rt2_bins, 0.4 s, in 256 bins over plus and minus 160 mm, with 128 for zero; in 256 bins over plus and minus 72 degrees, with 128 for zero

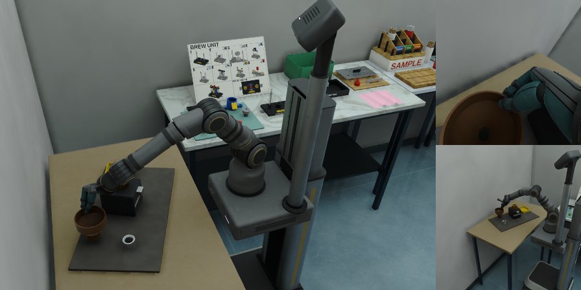R 633 15 108, 41 22 -89, 36 -93 -6, 0, tips 12 33 105, 17 43 105, 3 44 105. Base. Camera 590 1037 1063, -30 -75 -59, -94 35 3

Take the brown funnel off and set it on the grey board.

0 128 128 124 128 128 128 255 128 128 128 128 128 128 128 128 128 128 128 128
